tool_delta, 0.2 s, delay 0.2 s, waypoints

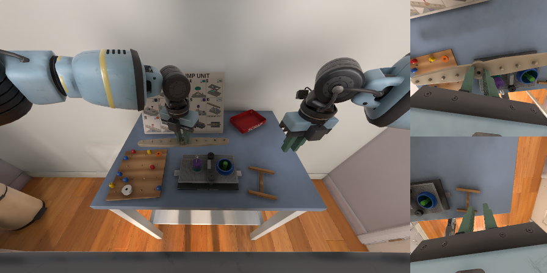R 262 327 269, 0 100 0, 99 0 11, 21. L -80 364 340, 0 100 1, 93 1 -38, 20. Base. Head 0 46. Camera 489, 0 72 69, 100 0 0

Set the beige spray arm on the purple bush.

R499500500501501500500 L459567463500500504490 B501500499 E497495
